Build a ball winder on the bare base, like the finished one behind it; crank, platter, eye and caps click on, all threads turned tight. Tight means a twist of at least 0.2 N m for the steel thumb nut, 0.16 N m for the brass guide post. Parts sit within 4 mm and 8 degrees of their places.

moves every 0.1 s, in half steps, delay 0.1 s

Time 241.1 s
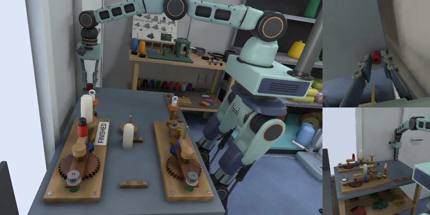C527 R434604486501600500401501486023e517508478

hold
hold
hold
R501470498
R505440496
R517418482
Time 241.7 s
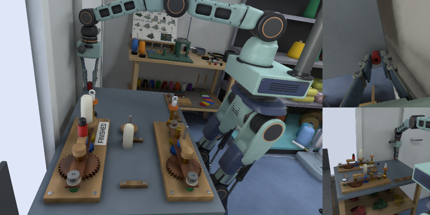C527 R434597485500600500401500486023e518501477

R531416465
R545422450
R555434439
R561448433
R566458429e545416454
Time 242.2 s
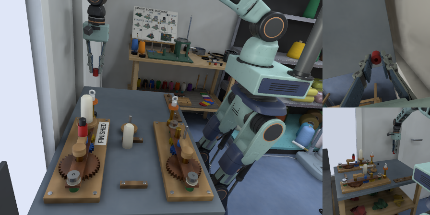C527 R447578471500600500401500486023e527471469

R568468426
R569472424
R568478426
R569480424
R571484423
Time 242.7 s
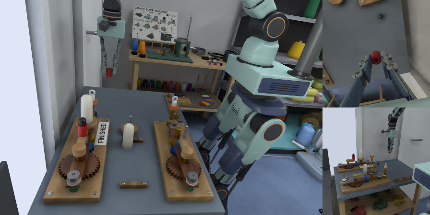C527 R466571451500600500401500486023e540453458

R572488422
R570490422
R570492422
R570494422
R570494422
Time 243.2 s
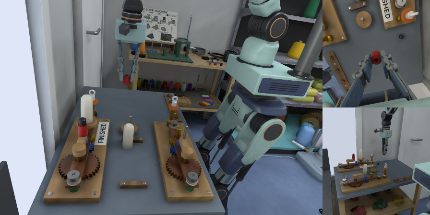C527 R486568429500600500401500486023e552444449

R570496422500500500500
R571498423e540484465
R571498423e540488465
R572500422
R570500422
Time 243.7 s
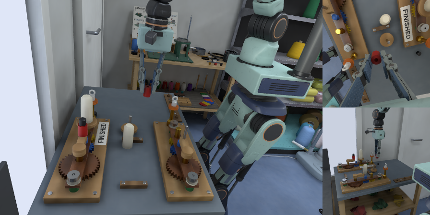C527 R506567408500600501401500486023e563439440

R570500422
R570500422
R571500423
R570500425
R564500433
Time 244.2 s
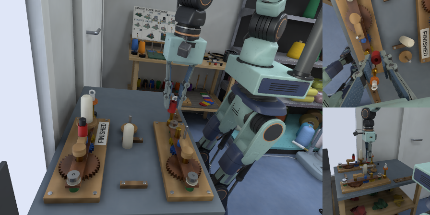C527 R525567387500600501401500486023e572439432

R548508449
R530514467498500499500
R513510485
hold
R500500500
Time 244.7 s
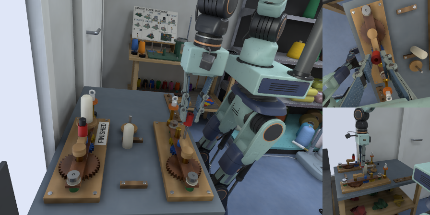C527 R533569379500600501401500486023e574440428

hold
hold
R499502502
R499506502
R500508500
R500510500
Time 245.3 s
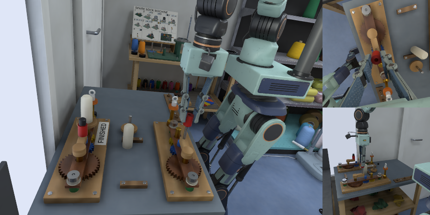C527 R532570379500600501401500486023e574440428

R500510500
R500510500
R500510500
R500510500
R500510500
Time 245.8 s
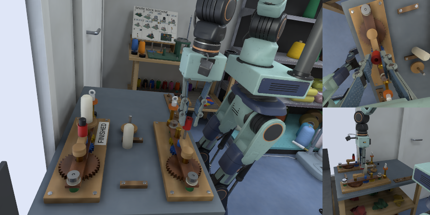C527 R532573379500600501401500486023e573441427

R500510500
R500510500
R500510500
R500510500
R500510500
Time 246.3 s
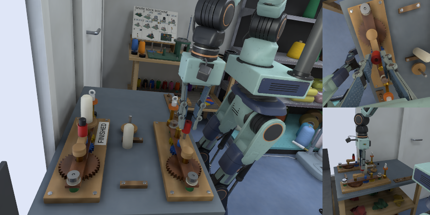C527 R532576379500600501401500486023e572443425

R500508500
R500510500
R500510500
R500510500
R500510500
